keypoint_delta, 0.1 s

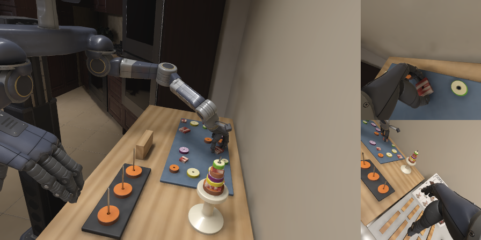R -200 269 269, 0 100 1, 98 0 18, 96, tips 15 -12 123, 21 106 124, 4 106 125, -13 107 122, -28 104 102. L 241 515 852, 0 100 0, -77 0 -63, 44, tips 16 -15 125, 24 -76 126, 6 -73 125, -10 -40 66, -22 -39 60. Base. Camera 542, 5 42 91, 99 -12 0

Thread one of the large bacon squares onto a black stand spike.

R501500500 L500489499504500504497500498t499500500i500507500m501499500r500500500l501500500 B500500500
